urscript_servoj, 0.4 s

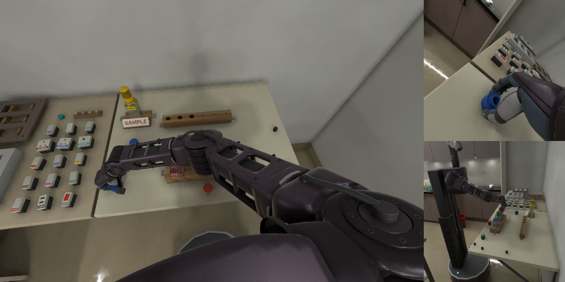R joints 55 -11 -96 53 66 -35 -8, 432 240 17, 0 0 -100, 25 97 0, 30, tips 13 17 104, 20 59 105, 5 60 105, -9 34 54, -18 33 49. Torso joints 771. Base. Head -19 58. Camera 117 -23 658, 51 -17 -84, -32 -95 0
servoj([0.9685, -0.1842, -1.6687, 0.9329, 1.1517, -0.6142, -0.1441])
rq_move(162)
set_thumb([0.013, 0.017, 0.104])
set_index([0.020, 0.059, 0.105])
set_middle([0.005, 0.060, 0.105])
set_ring([-0.009, 0.034, 0.054])
set_little([-0.018, 0.033, 0.049])
set_torso([0.771])
set_base([0.000, 0.000, 0.0000])
set_head([-0.3249, 1.0044])

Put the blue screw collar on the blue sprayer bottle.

servoj([1.0457, -0.0715, -1.5744, 1.2186, 1.0796, -0.7872, -0.0301])
rq_move(211)
set_thumb([0.014, 0.036, 0.099])
set_index([0.019, 0.048, 0.102])
set_middle([0.005, 0.051, 0.102])
set_ring([-0.009, 0.034, 0.051])
set_little([-0.017, 0.033, 0.046])
set_head([-0.3229, 1.0048])
